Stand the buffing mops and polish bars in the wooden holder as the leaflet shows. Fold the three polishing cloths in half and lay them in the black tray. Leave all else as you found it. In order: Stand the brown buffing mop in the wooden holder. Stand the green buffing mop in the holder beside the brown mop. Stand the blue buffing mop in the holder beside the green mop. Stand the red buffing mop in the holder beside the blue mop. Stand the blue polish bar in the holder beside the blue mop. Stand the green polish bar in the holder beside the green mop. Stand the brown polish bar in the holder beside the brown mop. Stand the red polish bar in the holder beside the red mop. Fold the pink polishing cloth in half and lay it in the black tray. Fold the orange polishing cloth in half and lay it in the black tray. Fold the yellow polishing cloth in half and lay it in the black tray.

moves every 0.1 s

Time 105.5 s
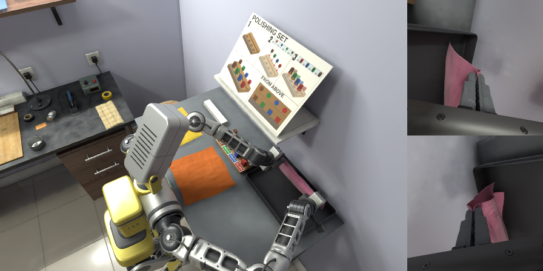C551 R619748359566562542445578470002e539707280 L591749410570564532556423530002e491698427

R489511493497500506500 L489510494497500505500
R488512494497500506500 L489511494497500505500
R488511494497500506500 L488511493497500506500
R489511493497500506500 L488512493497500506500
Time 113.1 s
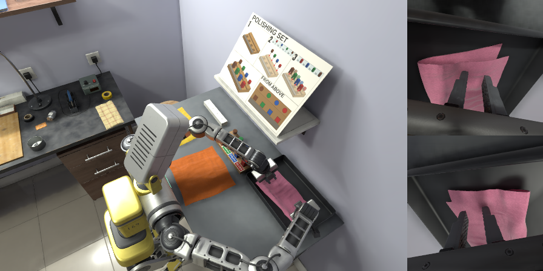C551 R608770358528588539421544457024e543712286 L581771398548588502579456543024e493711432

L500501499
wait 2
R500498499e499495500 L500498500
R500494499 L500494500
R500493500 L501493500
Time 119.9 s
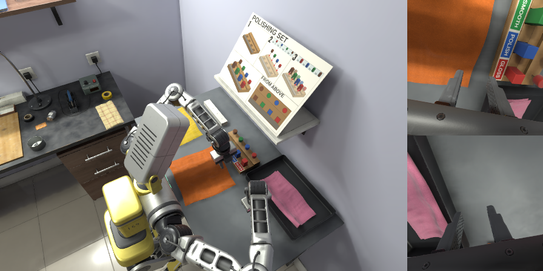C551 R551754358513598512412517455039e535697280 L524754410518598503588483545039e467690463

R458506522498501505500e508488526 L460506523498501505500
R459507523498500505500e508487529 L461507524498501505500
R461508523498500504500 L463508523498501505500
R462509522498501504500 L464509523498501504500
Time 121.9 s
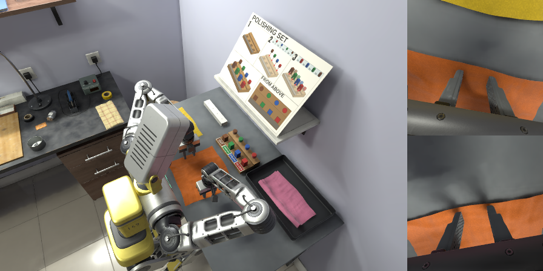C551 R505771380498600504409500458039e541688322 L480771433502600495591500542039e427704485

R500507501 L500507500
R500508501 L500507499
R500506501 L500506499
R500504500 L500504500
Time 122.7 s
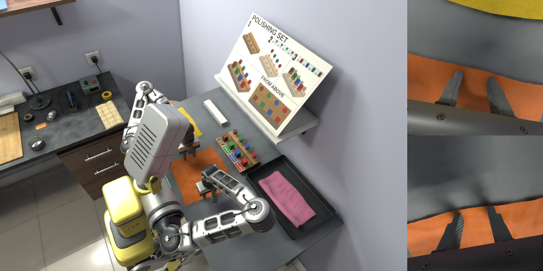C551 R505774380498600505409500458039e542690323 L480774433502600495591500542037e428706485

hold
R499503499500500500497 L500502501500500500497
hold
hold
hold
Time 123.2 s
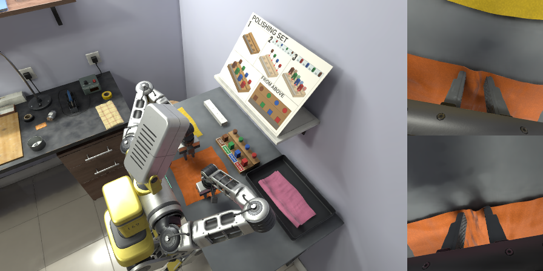C551 R505774380499600505409501458029e542690323 L480774433502600495591500542030e428706485

R500503499500500501493 L500502501500500500493
hold
R500503500500500500497 L500502500500500501496
hold
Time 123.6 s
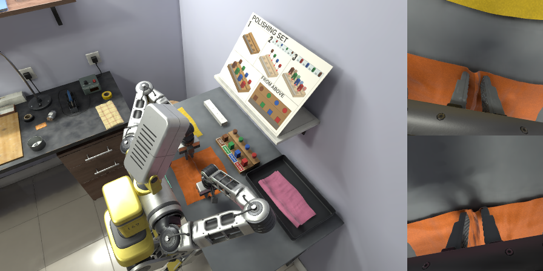C551 R504774380498600505409500458021e542690323 L480774433502600495591500542020e428706485

L500502500500500500500
hold
R500503499500500501493 L500502500500500500493
hold
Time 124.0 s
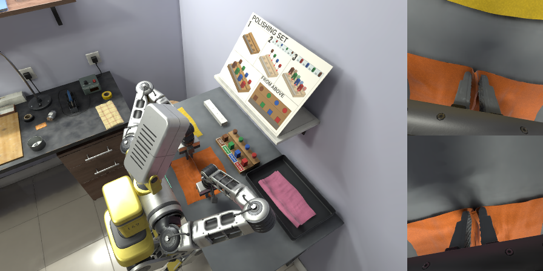C551 R504774380498600505409500458014e542690323 L480774433502600495591500542013e428706485

R500503499500500500496 L500502501500500500497
R500503499499500500500
L500502500500500500497
hold
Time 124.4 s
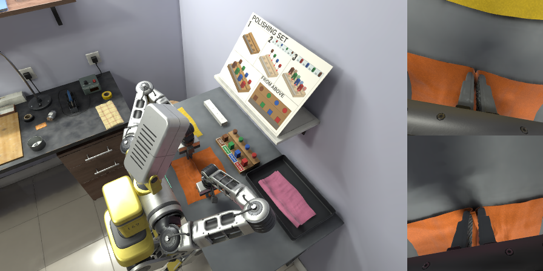C551 R504774380498600505409500458011e542690323 L480774433502600496591500542006e428706485

L500502500500500500504
R500503499500500500496 L500502500500500500497
L500502500500500501497
R500503500500500500497 L500502500500500501497
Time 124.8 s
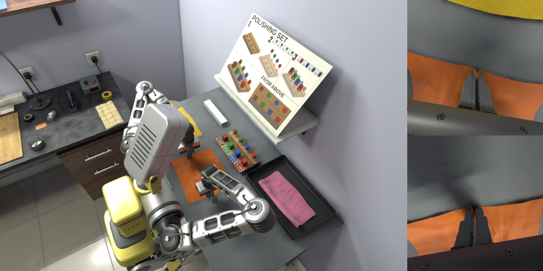C551 R504774380498600505409500458004e542690323 L480774433502600496591500542003e429706485

hold
hold
hold
R501495500 L500495500
R501488500500500501504 L500487500499500500504
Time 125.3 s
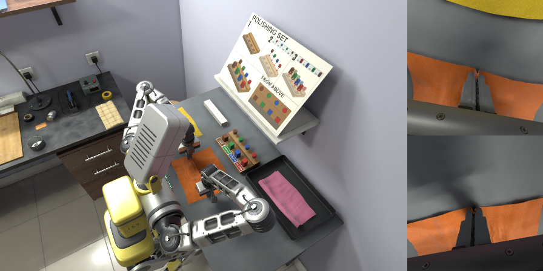C551 R504774380498600505409500458002e542689323 L480774433502600496591500542002e428705485

R500481500 L500481500
R500477500 L500478501
R501475500 L501475501
R501474500 L501474501e495487497
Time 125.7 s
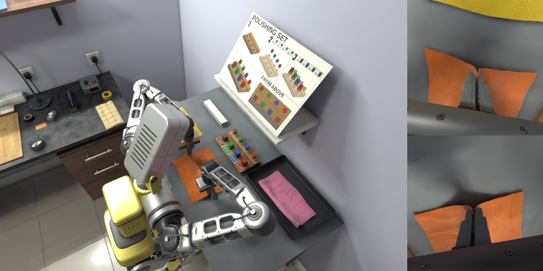C551 R505766380497600505409500458002e540686318 L480766433502600495591500542002e426703485

R501473501 L501473501
R502472501 L502472501
R504472501500499499500e493488491 L503471501501500499500
R506471501501499498500 L505471500502499498500
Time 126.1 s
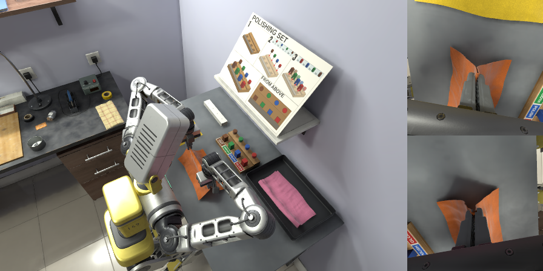C551 R506752381498600505409500458002e538682315 L481752434503600495591499542002e425697483

R509471501501499496500 L507472500502499497500
R511473500502499496500 L509473499502499496500
R512476499502499496500 L510475498502499495500
R513478498502499495500 L511478497502499495500
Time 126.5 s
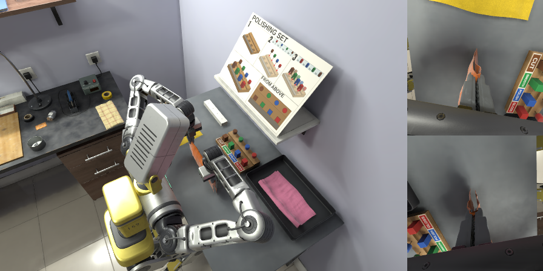C551 R510740381504600508410507457002e535678310 L485740433509600498590493543002e426692481

R514481496502499495500 L512481496502499495500
R515483495502500495500 L513483494503499495500e507485492
R515486494502500495500 L514486494503499496500
R513489494502499496500 L512489494502500496500
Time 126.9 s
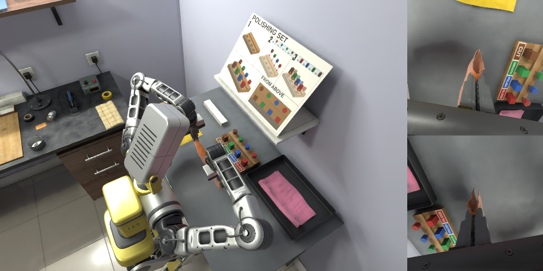C551 R516732379511599511411515456002e534678304 L490732431515599503589485544002e429687478

R508494497 L507494497
R503498499500500499500 L502498499
hold
hold
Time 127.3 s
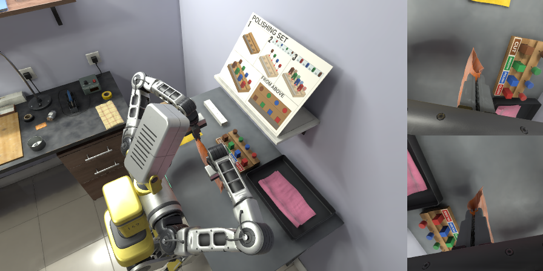C551 R518730378513598512412517456002e534678303 L492730430518598503588483544002e430686477

hold
hold
R505499492500500499500e499501489 L505499492501499499500
R511498484501500499500e498504479 L511498484
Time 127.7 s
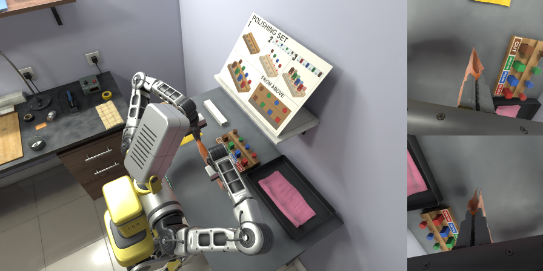C551 R519731378513598512412517456002e533678301 L492730430518598503588483544002e431685477

R515497479501500499500 L515497478501500499500
R517497478501499498500 L517497478501500498500
R519497477501499497500 L519497477501500497500
R521497476501500497500 L520497476501499497500
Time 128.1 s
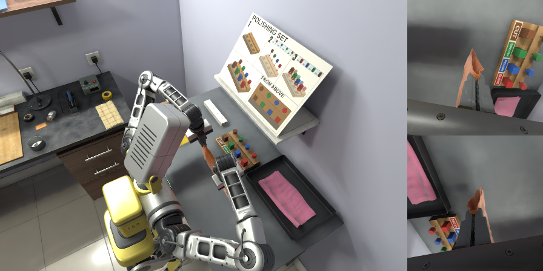C551 R526729367516598514413521456002e533683289 L500729419521598505587479544002e441679471

R523497476501500496500 L522497475502499496500e523486480
R525497476502499496500 L524497475502500496500e522486477
R527496475502499495500 L525496475502500495500
R528497475502500495500 L527497475502499495500
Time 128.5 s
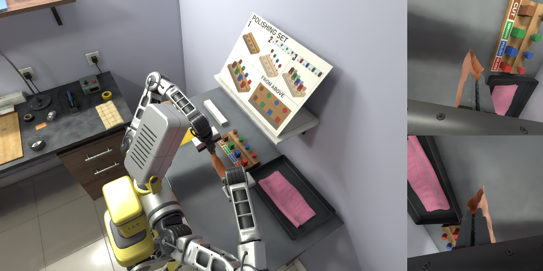C551 R537728356521596517415527456002e531691277 L510728408526596508586473544002e452674461

R530497474503500494500e490519473 L529497474503499494500
R532498474503499494500e489520473 L531498473503500493500
R535497474504499493500 L534497473504500492500
R539497474504500491500 L537497474504499492500
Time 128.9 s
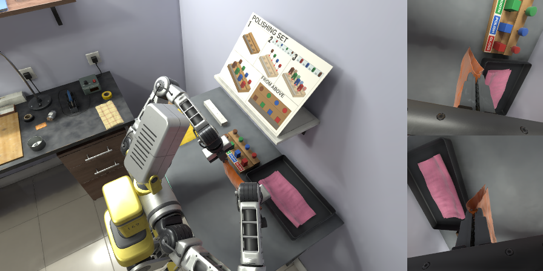C551 R551727345530593522418537456002e526700265 L524726396535593513582463543002e463670448

R541498477505500490500 L539498476505499491500
R540498482505499490500 L539499481505499490500
R539498489505499490500 L538499489505500489500
R538499497506500489500 L537499497506500488500
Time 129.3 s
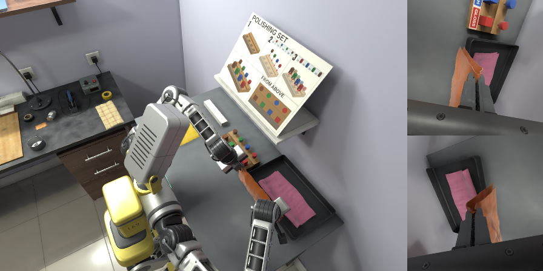C551 R567726337541587529424549458002e523709259 L539726388545587519576451542002e472670434

R539501505506500488500 L539500505507500488500e508502483
R540502509507500487500 L541501510507500487500
R541503514507500487500 L542502514507500487500
R541503517507500488500e507497507 L542503517506500488500
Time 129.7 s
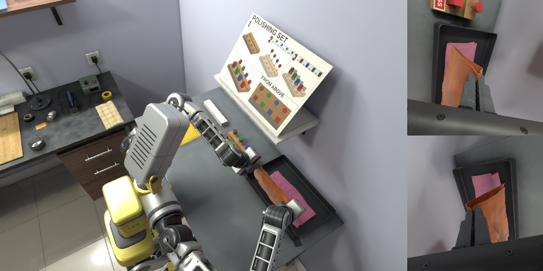C551 R586727340557574537435568464002e524711260 L558726391562573529564432535002e476673427

R540504519506500490500e509495509 L540504519505500490500
R537504519505500491500e511494512 L537505520505500491500
R534506519505500492500 L535506520505500492500
R533506519504500493500 L533507520504500493500
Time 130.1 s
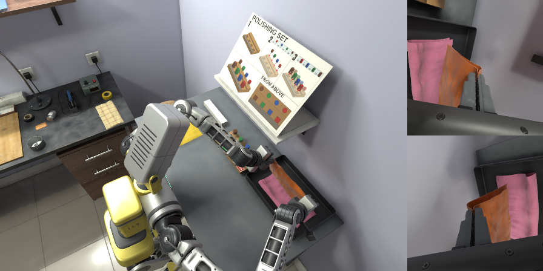C551 R603729348566562542445578470002e529709265 L575729399571562534555422530002e481678425

R532507519503500495500 L532508519503501494500
R530508519503500496500 L530509518502501495500
R528508517503501496500 L529508517502500497500
R527508515502501497500 L527508515502500497500e513525500
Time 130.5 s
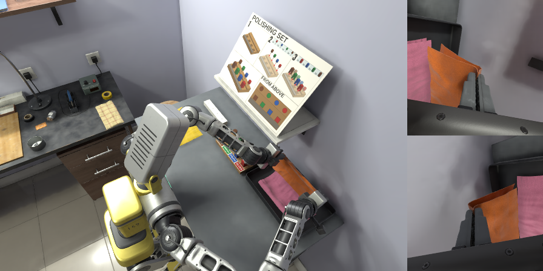C551 R615732354570557544450582473002e535708273 L587732406575556535550417527002e487687424

R525508515502500498500 L525508514
R523508514501500498500 L523508514501500498500
R520506512e509497518 L521507512
R518506510501500499500 L517507510
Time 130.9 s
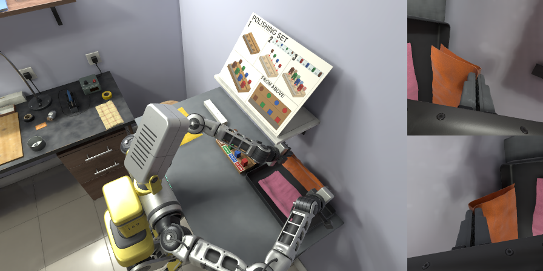C551 R627736361572554545453584474002e540707282 L599736412576553536547416525002e492697422

R511503506 L510504506500500499500
hold
L500499500
hold
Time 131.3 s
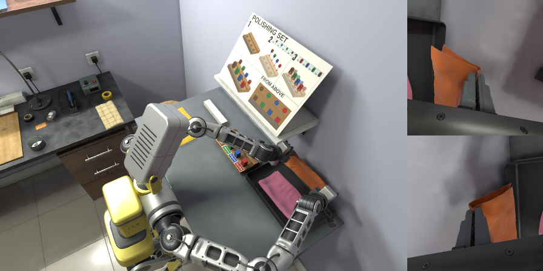C551 R629736363572553545453585475002e541707284 L601737414577553536547415525002e493699421

hold
hold
hold
hold
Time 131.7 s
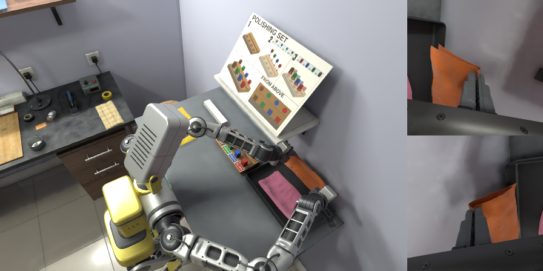C551 R629737362572553545453585475002e541707284 L601737414577553536547415525002e493699421

hold
hold
hold
hold
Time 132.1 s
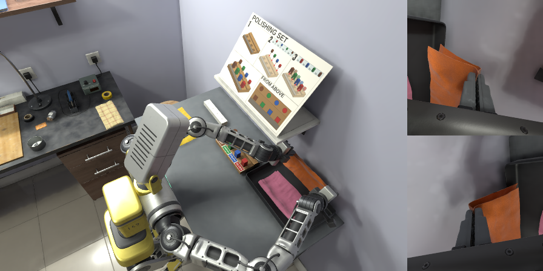C551 R629736362572553545453585475002e541707284 L601737414577553536547415525002e493699421

hold
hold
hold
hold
